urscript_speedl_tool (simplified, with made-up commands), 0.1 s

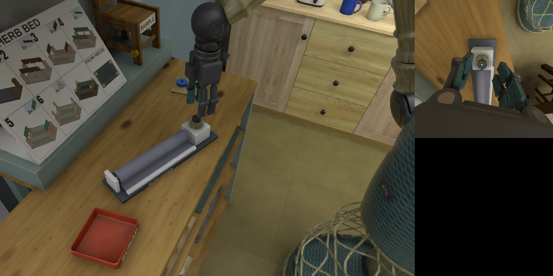R 24 548 675, -3 100 -3, 49 -1 -87, 52. Camera 686, 5 71 70, 100 -8 0

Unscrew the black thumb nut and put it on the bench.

speedl(in_tool([-0.011, 0.014, 0.000, 0.01, 0.05, 0.20]), a=5)
rq_move(138)
